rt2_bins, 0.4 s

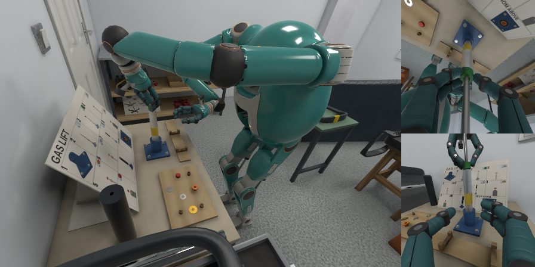R 402 -52 129, 94 35 2, 35 -94 -1, 45, tips 0 -31 145, 12 31 147, -12 31 147. L 528 -8 232, -31 -19 -93, 52 -86 1, 17, tips 0 17 145, 12 -18 146, -12 -17 146. Base. Camera 583 610 559, -32 -74 -60, -94 34 7

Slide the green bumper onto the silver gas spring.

0 128 128 128 128 128 128 163 128 128 128 128 128 128 128 128 128 128 128 128 128 128 128 79 128 165 133 128 96 132 128 92 132 128 128 128
